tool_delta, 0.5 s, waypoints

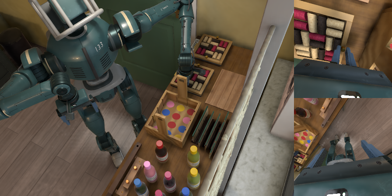R -375 869 526, 0 100 0, -91 0 -42, 110. L 55 1170 853, 0 100 3, -50 2 -87, 17. Base. Camera 1221, -11 82 55, 99 13 0

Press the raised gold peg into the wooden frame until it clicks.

R500500500 L501499491500500500500 B500500500
